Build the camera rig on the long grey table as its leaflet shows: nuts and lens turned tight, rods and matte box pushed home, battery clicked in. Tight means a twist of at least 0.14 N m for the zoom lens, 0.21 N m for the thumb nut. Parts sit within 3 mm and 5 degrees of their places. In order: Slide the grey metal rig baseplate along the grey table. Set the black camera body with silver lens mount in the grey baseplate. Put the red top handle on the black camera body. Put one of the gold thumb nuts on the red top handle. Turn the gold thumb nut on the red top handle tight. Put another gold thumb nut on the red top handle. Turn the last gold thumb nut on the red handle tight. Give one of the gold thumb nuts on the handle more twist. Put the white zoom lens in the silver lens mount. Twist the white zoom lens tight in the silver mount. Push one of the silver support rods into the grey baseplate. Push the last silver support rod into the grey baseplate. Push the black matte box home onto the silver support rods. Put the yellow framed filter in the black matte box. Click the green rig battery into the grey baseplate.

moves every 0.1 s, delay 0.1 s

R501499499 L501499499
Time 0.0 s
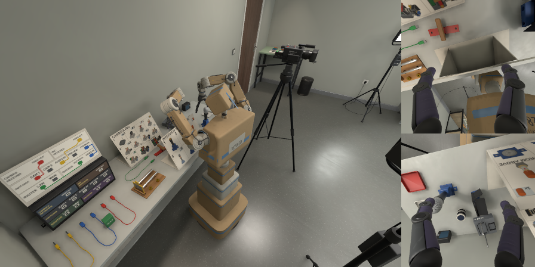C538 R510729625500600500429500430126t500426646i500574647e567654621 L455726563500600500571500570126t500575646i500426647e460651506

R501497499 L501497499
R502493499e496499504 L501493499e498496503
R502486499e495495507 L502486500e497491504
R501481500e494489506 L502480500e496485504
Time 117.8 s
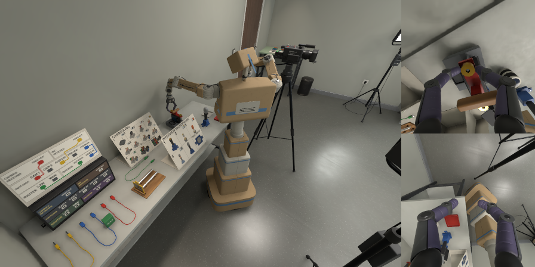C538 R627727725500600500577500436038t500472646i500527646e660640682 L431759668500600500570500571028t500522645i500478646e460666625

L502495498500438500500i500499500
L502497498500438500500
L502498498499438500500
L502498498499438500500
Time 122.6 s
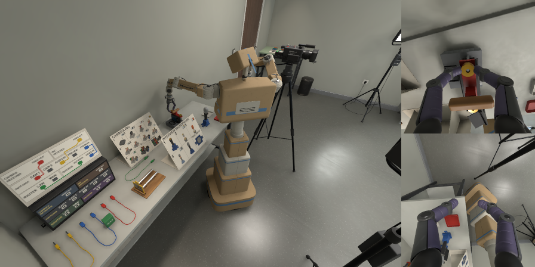C538 R627727725500600500577500436038t500472646i500527646e660640682 L431760668500600500582500557019t500518645i500482646e460666626

L501497498500515500500t500501500i500499500
L501498498500503500500t500503500i500497500
L502498499t500502500
hold
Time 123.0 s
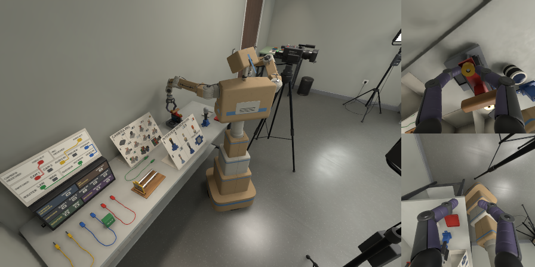C538 R627727725500600500577500436038t500472646i500527646e660640682 L431760668500600500589500545026t500521645i500479646e460666626

hold
L502496498500476500500
L502494498500453500500
L502494498500441500500
L502495498500440501500
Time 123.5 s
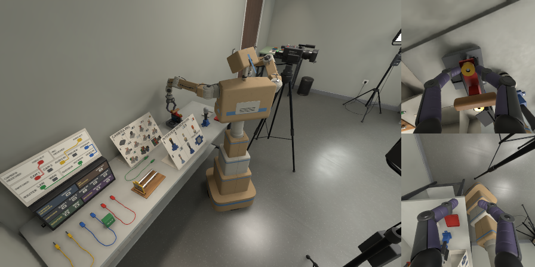C538 R627727725500600500577500436038t500472646i500527646e660640682 L431759668500600500563500578027t500522645i500478646e460667626

L502497498500440501500i500499500
L502498498500440500500t500501500i500498500
L503498498500440500500t500502500
L503498498500441500500t500502501
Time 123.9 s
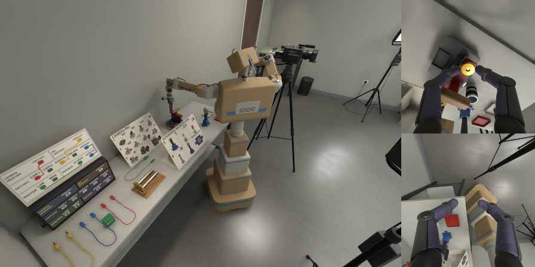C538 R627727724500600500577500436038t500472646i500527646e660640682 L431758668500600500482500598028t500522645i500477646e460670626

L502498498500440500500
L502498497500439500500e503502505
L503498498500440500500
L503498498500440500500i500500501e503499505
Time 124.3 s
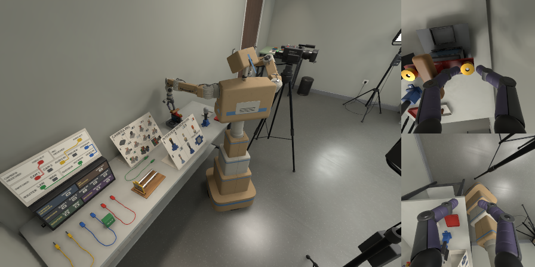C538 R627727725500600500577500436038t500472646i500527646e660640682 L431758668500600500414500552031t500524646i500477646e460671626

L503499498500440500500
L503498498500439500500e503500505
L503499497500440500500
L502500498500441500500e504502506
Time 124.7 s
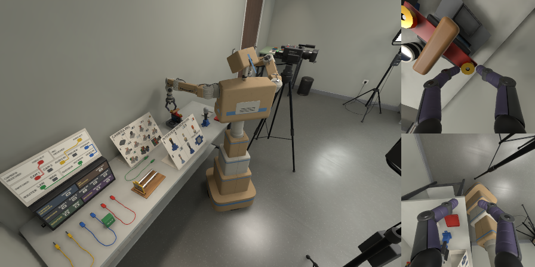C538 R627727725500600500577500436038t500472646i500527646e660640682 L431758669500600500405500469031t500524646i500476647e460671626

L502502498500440500500
L503501499500443500500e505504506
L503501497500462500500
L503499498
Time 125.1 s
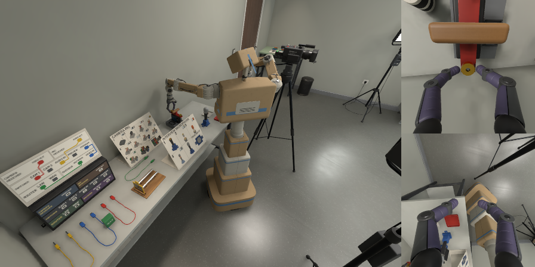C538 R627727725500600500577500436038t500472646i500527646e660640682 L431760669500600500456500410031t500524646i500477647e461672627

hold
hold
hold
L503498497t500495500i500506500
hold
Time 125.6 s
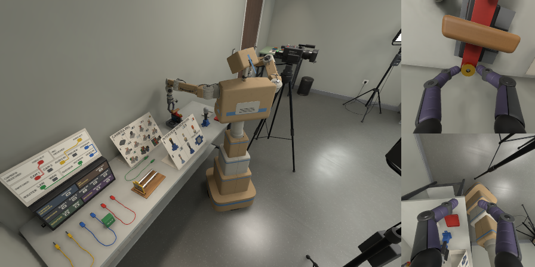C538 R627727725500600500577500436038t500472646i500527646e660640682 L431760669500600500461500408031t500524646i500477647e461672626

Lt500495500i500506500
Li500501499
Lt500487495i500520492
Lt500475488i500537480
L502498498500504500500t500467481i500548468
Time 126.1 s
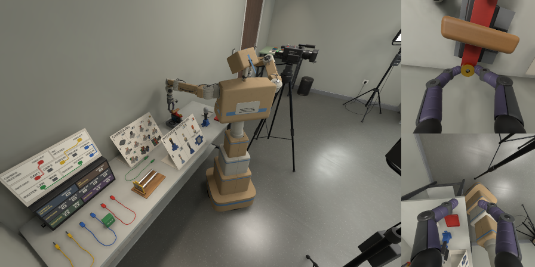C538 R627727725500600500577500436038t500472646i500527646e660640682 L431760668500600500461500408020t500518646i500481647e460672626

L502497498500524500500
L502497498500545500500t500468481
L503497498501544500500
L503497498501533501500
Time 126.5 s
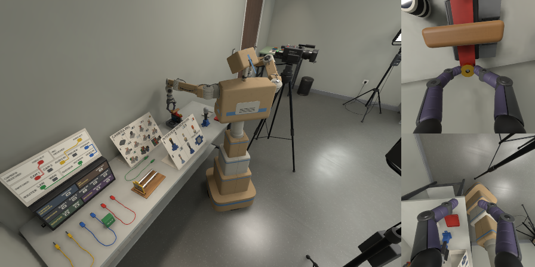C538 R627727725500600500577500436038t500472646i500527646e660640682 L431760668500600500423500436019t500517645i500482646e460671626

L503497498500526501500
L503497498500525500500
L503497498500525500500
L503497498500524500500
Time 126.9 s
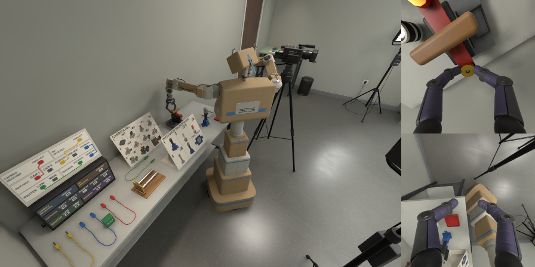C538 R627727725500600500577500436038t500472646i500527646e660640682 L431760668500600500405500468019t500517645i500482646e460670625

L503497498500524500500
L503497498500524500500
L503497498500524501500
L503497498500524501500
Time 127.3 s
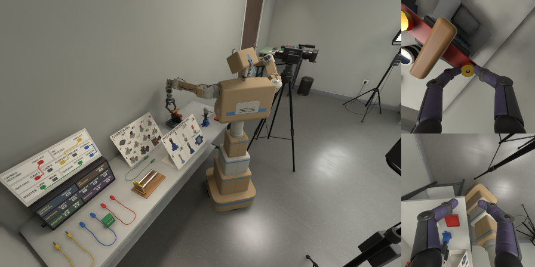C538 R627727725500600500577500436038t500472646i500527646e660640682 L431760668500600500400500501019t500517645i500482646e460669625

L503497497500525500500
L503497498500524500500
L503497498500520500500
L503497497500515500500
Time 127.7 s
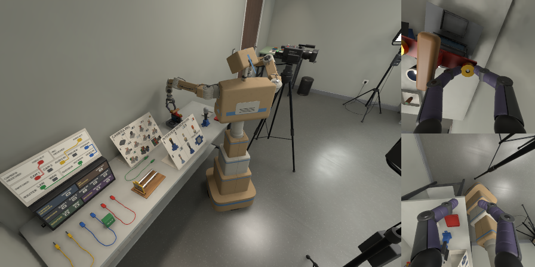C538 R627727725500600500577500436038t500472646i500527646e660640682 L431760668500600500406500533019t500517645i500482646e460668625

L503497497500514500500
L503497497500514501500
L503497497500513501500
L503497497500513500500e504507505
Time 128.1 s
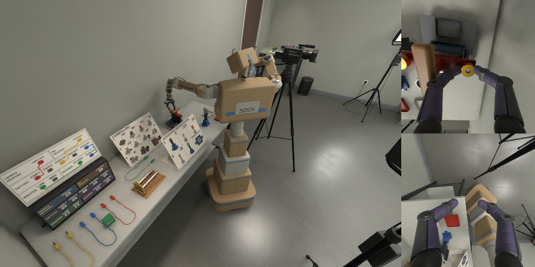C538 R627727725500600500577500436038t500472646i500527646e660640682 L431760668500600500414500551019t500518645i500482646e460667625

L503497498500513500500
L503497497500513500500
L503497497500513500500
L503497497500513500500
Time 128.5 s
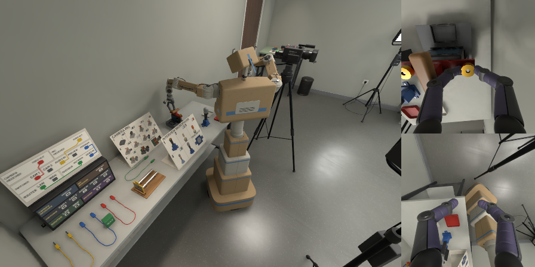C538 R627727725500600500577500436038t500472646i500527646e660640682 L431760668500600500425500566019t500518645i500482646e460668625

L503497497500510500500
L503497497500507500500
L503497497500505501500
L503497497500505501500
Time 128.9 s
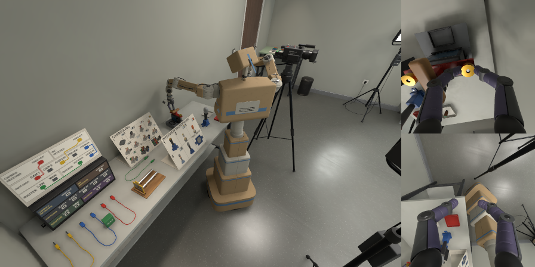C538 R627727725500600500577500436038t500472646i500527646e661640682 L431760668500600500434500575019t500518645i500483646e460667625

L503497497500504500500
L502497497500504500500e503506505
L502497497500504500500
L503497497500505500500
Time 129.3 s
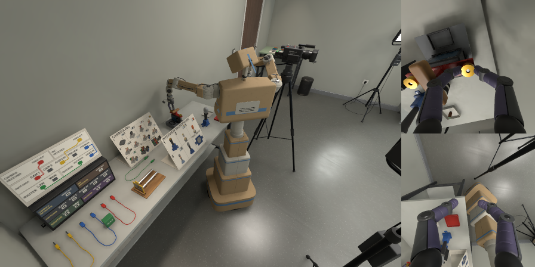C538 R627727725500600500577500436038t500472646i500527646e660640682 L431760668500600500438500578019t500518645i500483646e460668625

L503497497500505500500
L503497497500505500500
L503497497500504500500
L503497497500504500500
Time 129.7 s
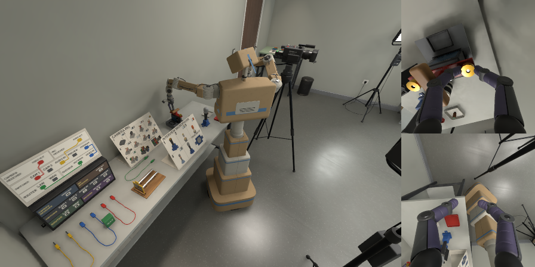C538 R627727725500600500577500436038t500472646i500527646e660640682 L431760668500600500443500582019t500518645i500483646e460668625

L503497497500505500500
L503498498500499500500
hold
hold
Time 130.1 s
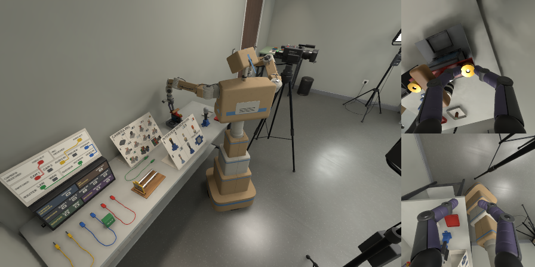C538 R627727724500600500577500436038t500472646i500527646e660640682 L431760668501600500444500583019t500518645i500483646e460668626

hold
hold
L503497498500509500500
L503497498500516500500
L503498498500513501500
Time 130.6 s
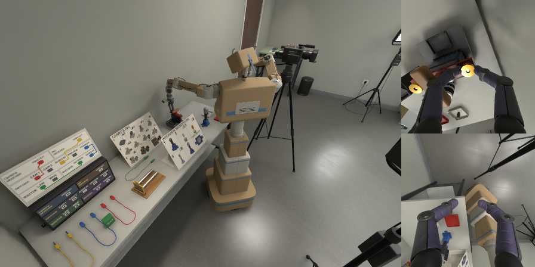C538 R627727725500600500577500436038t500472646i500527646e660640682 L431760668501600500453500588019t500518645i500482646e460668626

hold
L503497498501502500500
hold
hold
